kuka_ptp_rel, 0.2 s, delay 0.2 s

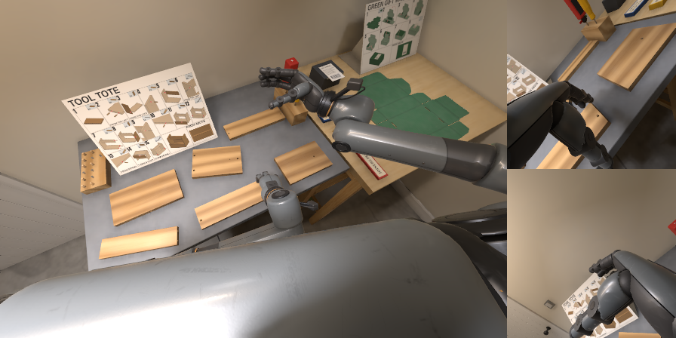R joints 12 79 -41 128 51 17 101, 508 -114 363, -1 100 0, 100 1 0, 96, tips 17 -11 123, 28 100 125, 6 105 125, -18 105 121. L joints 9 6 -77 99 -28 -91 78, 335 -107 60, 0 6 -100, -100 -1 0, 96, tips 17 10 123, 29 -102 125, 6 -104 125, -18 -104 121. Torso joints 844. Base. Head -9 62. Camera 113 -11 699, 46 -7 -89, -16 -99 0

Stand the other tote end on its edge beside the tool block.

R: PTP_REL {A1 0.05, A2 -0.02, A3 -0.04, A4 -0.03, A5 -0.01, A6 0.00, A7 0.02}
L: GRIP(45.6)
L: SET_thumb({thumb_x 11.1, thumb_y -58.1, thumb_z -34.8})
L: SET_index({index_x 2.8, index_y -18.9, index_z -17.9})
L: SET_middle({middle_x 0.0, middle_y -26.5, middle_z -13.0})
L: SET_ring({ring_x -2.2, ring_y -21.1, ring_z -11.4})
